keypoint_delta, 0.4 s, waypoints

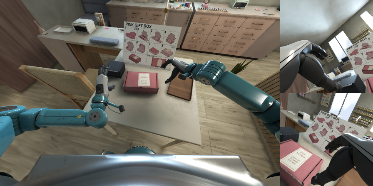R 143 374 385, -44 87 21, -10 -27 96, 83, tips 15 -2 124, 21 96 125, 4 96 125. L -154 357 340, 6 50 86, 18 85 -50, 83, tips 15 2 125, 21 -95 125, 4 -95 126. Base. Head 0 56. Camera 1322, 0 83 56, 100 0 0

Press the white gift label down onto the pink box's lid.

R540470500512503498506509489t500500500i500500500m500500500 L489486500501500499501500499t500500500i500500500m500500500 E500500
